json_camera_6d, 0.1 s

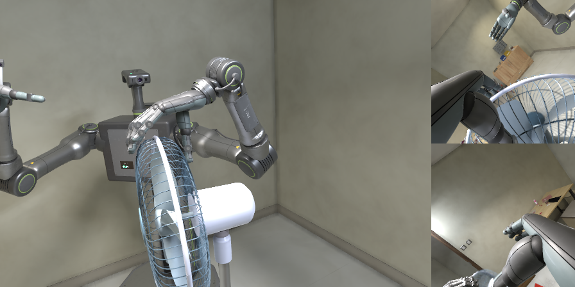R -494 -104 726, 94 18 -29, -32 23 -92, 114, tips 18 -13 147, 25 124 148, 5 125 149, -15 125 145, -33 123 122. L -128 20 700, -18 98 -4, 94 18 29, 114, tips 18 13 147, 25 -124 148, 5 -125 149, -15 -125 145, -33 -123 122. Camera 1460, -7 -96 -26
{"right": {"position": [-0.494, -0.104, 0.726], "rotation": [0.097, -0.957, -0.274, -0.322, 0.231, -0.918], "gripper": 0.114, "thumb": [0.018, -0.013, 0.147], "index": [0.025, 0.124, 0.148], "middle": [0.005, 0.125, 0.149], "ring": [-0.015, 0.125, 0.145], "little": [-0.033, 0.123, 0.122]}, "left": {"position": [-0.128, 0.020, 0.700], "rotation": [-0.290, -0.019, 0.957, 0.940, 0.183, 0.288], "gripper": 0.114, "thumb": [0.018, 0.013, 0.147], "index": [0.025, -0.124, 0.148], "middle": [0.005, -0.125, 0.149], "ring": [-0.015, -0.125, 0.145], "little": [-0.033, -0.123, 0.122]}}

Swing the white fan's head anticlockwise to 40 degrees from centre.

{"right": {"position": [-0.494, -0.103, 0.726], "rotation": [0.097, -0.957, -0.273, -0.322, 0.230, -0.918], "gripper": 0.114, "thumb": [0.018, -0.013, 0.147], "index": [0.025, 0.124, 0.148], "middle": [0.005, 0.125, 0.149], "ring": [-0.015, 0.125, 0.145], "little": [-0.033, 0.123, 0.122]}, "left": {"position": [-0.128, 0.020, 0.700], "rotation": [-0.289, -0.019, 0.957, 0.940, 0.182, 0.288], "gripper": 0.114, "thumb": [0.018, 0.010, 0.147], "index": [0.025, -0.121, 0.149], "middle": [0.005, -0.121, 0.149], "ring": [-0.015, -0.122, 0.145], "little": [-0.033, -0.121, 0.124]}}
